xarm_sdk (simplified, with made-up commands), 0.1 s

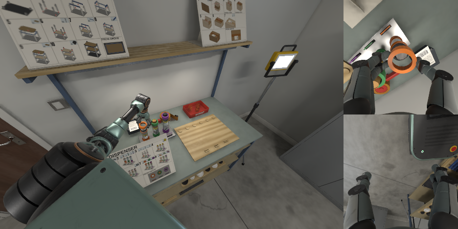R 73 -277 641, 14 -4 -99, 5 100 -4, 126, tips 0 -75 146, 12 74 147, -12 74 147. L 465 554 1051, -7 15 -99, -37 91 17, 50, tips 0 38 145, 12 -29 146, -12 -29 146. Base. Head 35 43. Camera 119 49 1699, 60 42 -69, 57 -82 0
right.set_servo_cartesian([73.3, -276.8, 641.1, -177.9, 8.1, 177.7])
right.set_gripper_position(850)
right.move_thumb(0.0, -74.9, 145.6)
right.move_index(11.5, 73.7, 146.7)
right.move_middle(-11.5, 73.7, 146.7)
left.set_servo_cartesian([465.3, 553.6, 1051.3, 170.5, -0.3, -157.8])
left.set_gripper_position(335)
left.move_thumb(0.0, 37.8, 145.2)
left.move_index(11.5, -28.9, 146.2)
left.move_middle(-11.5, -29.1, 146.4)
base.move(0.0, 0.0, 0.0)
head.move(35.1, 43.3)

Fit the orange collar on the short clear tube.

right.set_servo_cartesian([73.8, -277.0, 641.0, -177.9, 8.0, 177.7])
right.move_index(11.5, 73.6, 146.8)
left.set_servo_cartesian([465.2, 551.1, 1038.9, 170.5, -0.3, -157.8])
left.set_gripper_position(234)
left.move_thumb(0.0, 9.4, 137.5)
left.move_index(11.5, -6.9, 140.1)
left.move_middle(-11.5, -6.2, 139.5)
head.move(35.0, 43.3)
